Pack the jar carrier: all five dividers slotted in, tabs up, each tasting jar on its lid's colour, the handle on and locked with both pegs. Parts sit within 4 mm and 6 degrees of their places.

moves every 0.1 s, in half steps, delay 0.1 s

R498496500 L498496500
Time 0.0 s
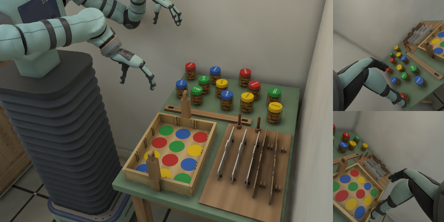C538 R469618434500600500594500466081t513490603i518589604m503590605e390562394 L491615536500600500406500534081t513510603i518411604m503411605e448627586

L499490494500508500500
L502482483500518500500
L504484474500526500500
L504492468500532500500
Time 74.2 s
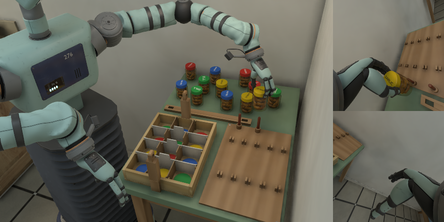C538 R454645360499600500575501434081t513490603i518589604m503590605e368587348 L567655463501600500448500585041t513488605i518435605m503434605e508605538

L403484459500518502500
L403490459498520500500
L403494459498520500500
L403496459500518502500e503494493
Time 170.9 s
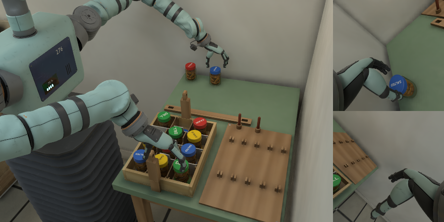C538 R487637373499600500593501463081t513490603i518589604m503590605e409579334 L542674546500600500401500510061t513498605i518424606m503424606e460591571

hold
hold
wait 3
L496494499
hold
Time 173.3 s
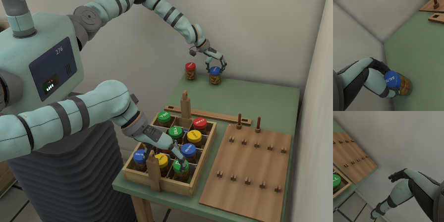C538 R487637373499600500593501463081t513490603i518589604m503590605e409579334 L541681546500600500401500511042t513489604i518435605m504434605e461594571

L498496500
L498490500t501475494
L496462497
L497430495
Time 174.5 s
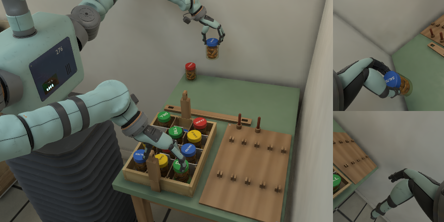C538 R487637373499600500593501463081t513490603i518589604m503590605e409579334 L536639535500600501401500513041t513489604i517435606m503434606e450577574

L461436420498506502500
L458448414498508502500
L456464410500508500500
L453476405500508500500
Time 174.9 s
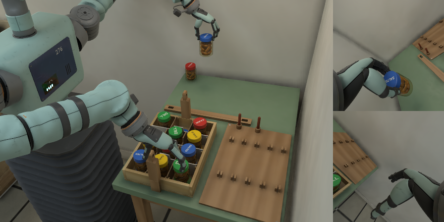C538 R487637373499600500593501463081t513490603i518589604m503590605e409579334 L527627518500600500402500519041t513489604i517435606m503434606e449574574

L451484403500510500500
L451490403500510500500
L453498405500508500500e554514470
L453502405498508502500
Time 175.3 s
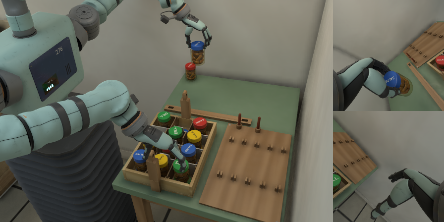C538 R487637373499600500593501463081t513490603i518589604m503590605e409579334 L517625497500600501403500525041t513489604i517435606m503434606e458577570

L451504405498508502500
L453508407500508500500
L452518409500510500500
L454528411500510500500
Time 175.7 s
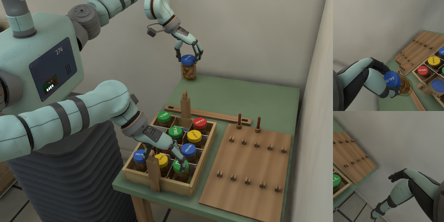C538 R487637373499600500593501463081t513490603i518589604m503590605e409579334 L507627476500600501405500531041t513489604i517435606m503434606e472581559

L460546422500508500500
L468564440
L479584466498502500500
L491592490
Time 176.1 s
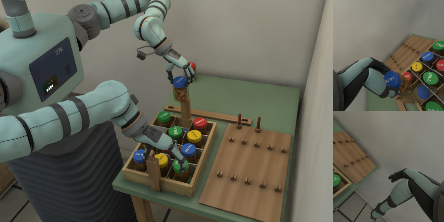C538 R487637373499600500593501463081t513490603i518589604m503590605e409579334 L500640460500600501407500536041t513489604i517435606m503434606e484589544

L497580504
L499558506
L498530502
hold
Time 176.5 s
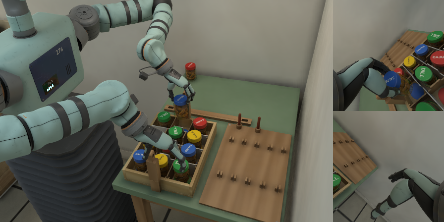C538 R487637373499600500593501463081t513490603i518589604m503590605e408579334 L499656460500600500407500536041t513489604i517435606m503434606e485601542

L498496500
hold
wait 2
L498496502
L499496504
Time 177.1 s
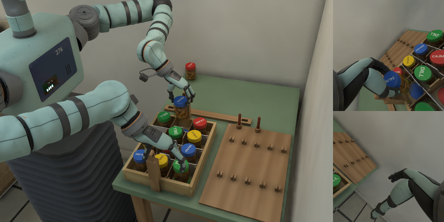C538 R487637373499600500593501463081t513490603i518589604m503590605e408579334 L499657460500600500407500536041t513489604i517435606m503434606e485602542

hold
hold
hold
L496532499
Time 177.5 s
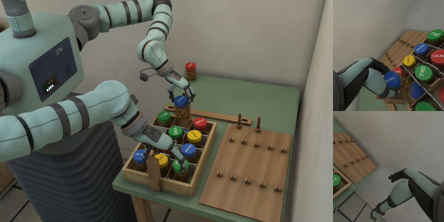C538 R487637373499600500593501463081t513490603i518589604m503590605e408579334 L500657460500600500407500536041t513489604i517435606m503434606e485601543

L494566497
L494580499
L496576501e495546493
L498554502
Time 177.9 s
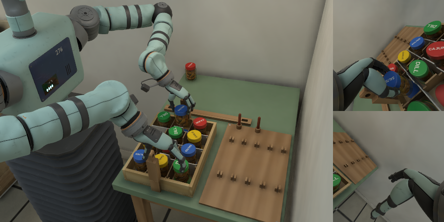C538 R487637373499600500593501463081t513490603i518589604m503590605e408579334 L499669460500600501407500536041t513489604i517435606m503434606e485610542

L498530502t501481497i500512498m500508498
L496514501t500493499i500504499m500503499
L496502499t500501500i500499500m500499500
L498498500t500501500m500498500
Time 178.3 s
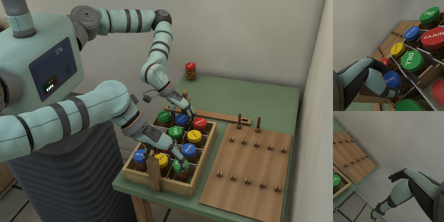C538 R487637373499600500593501463081t513490603i518589604m503590605e408579334 L499678460500600500407500536042t513489604i518435605m503434606e484615541

Lt500501500i500498500m500498500
Lt500501500i500497500m500497500
Lt500504500i500494500m500495500
Lt500504500m501495500
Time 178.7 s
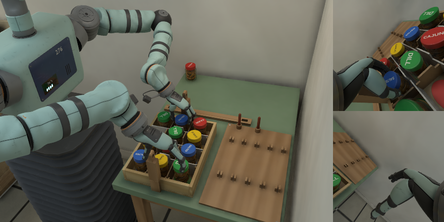C538 R487637373499600500593501463081t513490603i518589604m503590605e409579334 L499679460500600500407500536048t513492604i518432605m503432606e484615541

Lt500502500
Lm501497499
Lt500499500m501497499
L498472500
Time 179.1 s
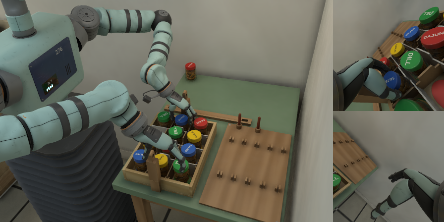C538 R487637373499600500593501463081t513490603i518589604m503590605e409579334 L499679460500600500407500536055t513495604i518428605m504428605e484615541

L498440500t500501500i500498500m500497500
L506422513t500503500i500496500m500496500
L515416531500496500500m499498500
L527436555500490500500
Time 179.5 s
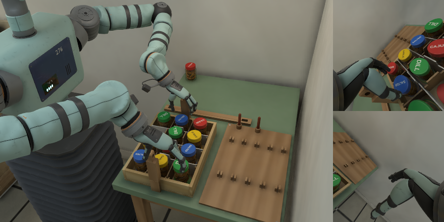C538 R487637373499600500593501463081t513490603i518589604m503590605e409579334 L500666462500600500407500536059t513496604i518425606m504424605e484609543

L541466580500486500500
L545486595500486500500t500501500
L538496598500486500500
L528498600502484500500
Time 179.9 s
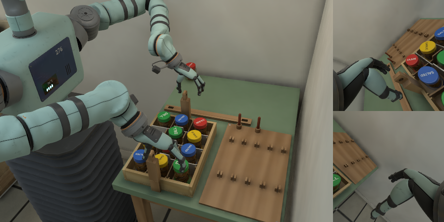C538 R487637373499600500593501463081t513490603i518589604m503590605e408579334 L509659480500600500403500526061t513497604i518424606m503423605e477598556

L521498603502484500500
L515496604500484500500
L509496603500484500500
L505498604500484500500
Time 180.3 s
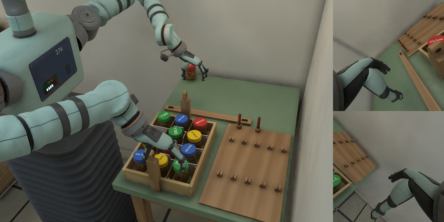C538 R487637373499600500593501463081t513490603i518589604m503590605e409579334 L514659503500600500401500514062t513498604i518424606m503423605e463589569

L502498606502484500500
L499498605502484500500
L497496603500484500500
L497498603500484500500
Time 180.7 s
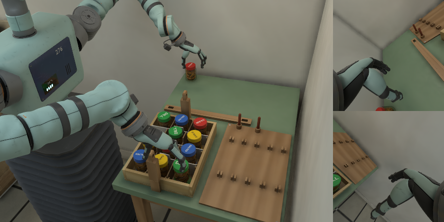C538 R487637373499600500593501463081t513490603i518589604m503590605e409579334 L515659527500600500400500502062t513498604i518424606m503423605e450579575

L499502605502484500500
L497508603502484500500
L497512601500484500500
L497532581500488500500
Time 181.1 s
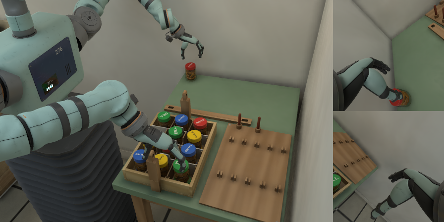C538 R487637373499600500593501463081t513490603i518589604m503590605e409579334 L515661550499600500401499490062t513498604i518424606m503423605e441571576

L497554552502492500500
L498556526
L497542508
L496520497
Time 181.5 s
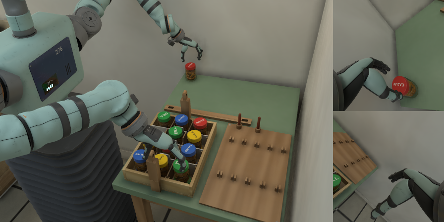C538 R487637373499600500593501463081t513490603i518589604m503590605e409579334 L514672560499600500401499485062t513498604i518424606m503423605e443574576

L496504497
hold
hold
L498496498
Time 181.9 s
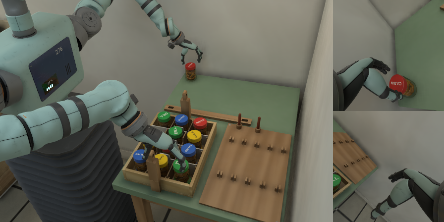C538 R487637373499600500593501463081t513490603i518589604m503590605e409579334 L514674560499600500401499485062t513498604i518424606m503423605e445576576

hold
hold
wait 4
L496496497
hold
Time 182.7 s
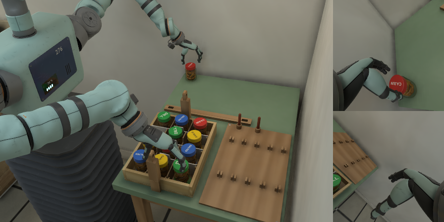C538 R487637373499600500593501463081t513490603i518589604m503590605e409579334 L514674560499600500401499485062t513498604i518424606m503423605e445576576

hold
L494498499498498498500
L490502498t500497500i500502500m500503500
L492516499t500495500i500504500m500505500
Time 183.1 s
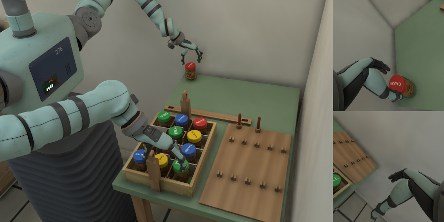C538 R487637373499600500593501463081t513490603i518589604m503590605e409579334 L514674560500600500401500484062t513498604i518424606m503423605e445576576

L496528499t500495500i500504500m500505500
L498526500t500495500i500504500m500505500
L498516500t500495500i500504500m500505500
Lt500496500i500504500m500505500
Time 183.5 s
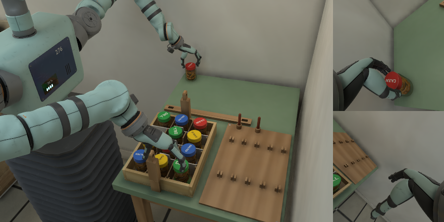C538 R487637373499600500593501463081t513490603i518589604m503590605e409579334 L513680560500600500401500484052t513493604i518428605m503429605e447579576

Lt500496500i500505500m500505500
Lt500501500i500505500m500505500
Li500505500m500499500
Lt500495500i500503500m500501500
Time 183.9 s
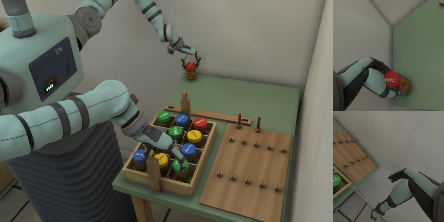C538 R487637373499600500593501463081t513490603i518589604m503590605e409579334 L513681560500600500401500484045t513490605i518433606m503433605e447580577

Lt501483498i500507499m500503499
Lt502474495i499513497m501508498
Lt502474494i499515497
Lt502474494i499517496m500510498
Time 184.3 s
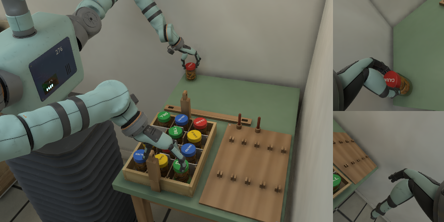C538 R487637373499600500593501463081t513490603i518589604m503590605e409579334 L513681560500600500401500484042t513488604i518434605m503433605e447580577

Lm500510498
L496490497
L493464491500504498500t501482497i500512498m501507499
L491434482500508498500
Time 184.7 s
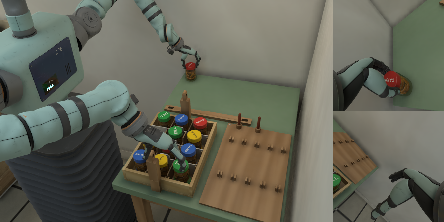C538 R487637373499600500593501463081t513490603i518589604m503590605e409579334 L513680560500600500401500484041t513488605i518435605m503434605e447580577

L484424463500518500500
L477430443500530500500t501479496i499513498m500508498e465466500
L476446435500536500500t501476495i499515497m500509498
L477462433500538500500t501474494i499516497
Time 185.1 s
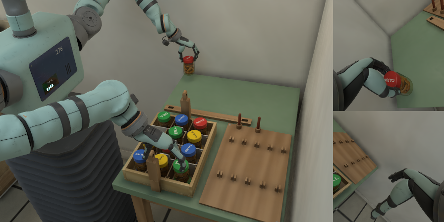C538 R487637373499600500593501463081t513490603i518589604m503590605e408579334 L511666552501600500400501498041t513488605i518435605m503434605e440571576

L475472433500538500500
L475476433498536500500
L475482433498536502500t502474494
L475484431500538502500
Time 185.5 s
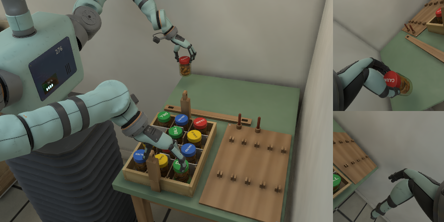C538 R487637373499600500593501463081t513490603i518589604m503590605e409579334 L506660537501600500403501526041t513488604i518435605m503434605e437568576

L475486431500538500500
L473488433500536500500
L473490433500536500500
L475492433498536500500
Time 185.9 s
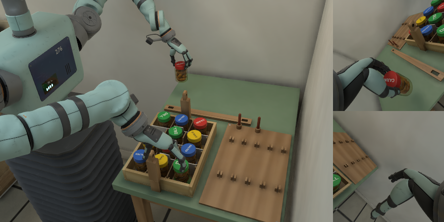C538 R487637373499600500593501463081t513490603i518589604m503590605e409579334 L501658522500600500415500552041t513488605i518435605m503434605e439568575

L475492433498538500500
L475492433500538500500
L475494433500536500500
L475494433500536500500
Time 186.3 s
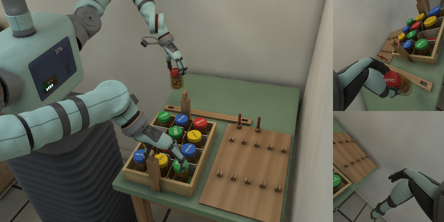C538 R487637373499600500593501463081t513490603i518589604m503590605e409579334 L496657508500600500433500574041t513488605i518435605m503434605e444573575

L475492433500536500500
L475492433500536500500
L475492433498538500500
L475494433498538500500
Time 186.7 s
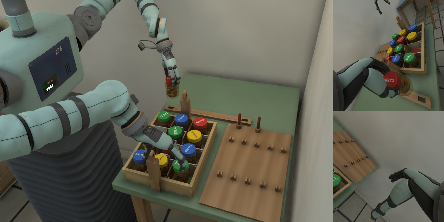C538 R487637373499600500593501463081t513490603i518589604m503590605e409579334 L491656493500600501456500590041t513488605i518435605m503434605e453582574

L475494433500536500500
L475492433500536500500
L477492433500536500500
L475494433500536500500e557536451
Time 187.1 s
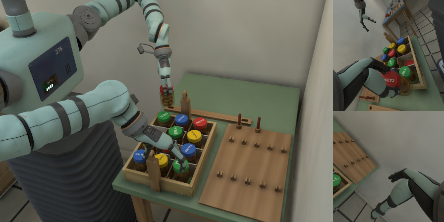C538 R487637373499600500593501463081t513490603i518589604m503590605e409579334 L486655478500600500484500599041t513488605i518435605m503434605e464592569

L475494433498536500500
L474492435498536500500
L474494435500536500500
L476496437500536500500
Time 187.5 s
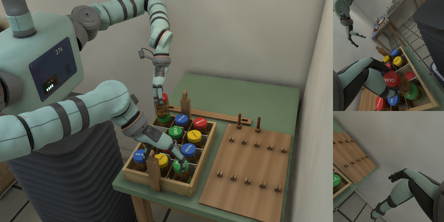C538 R487637373499600500593501463081t513490603i518589604m503590605e409579334 L481655463500600500512500599041t513488605i518435605m503434605e476600557

L479502446500530500500
L483508459500522500500
L491504478
L495498495498502500500
